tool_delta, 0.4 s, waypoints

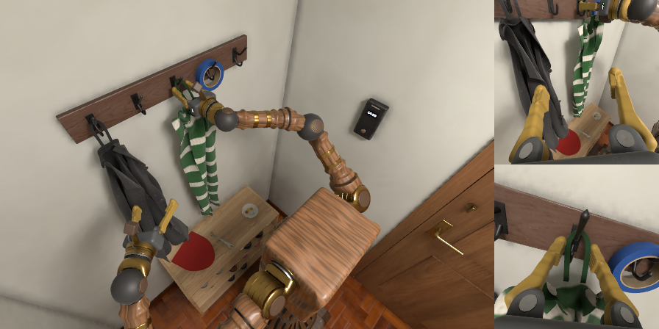R -210 510 722, -73 -4 68, 68 -1 73, 36. L -249 629 339, 1 13 99, 96 -29 3, 100. Camera 2155, 1 79 62, 100 -1 0

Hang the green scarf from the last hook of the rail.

R553502453522478500464 L500500500500500500500
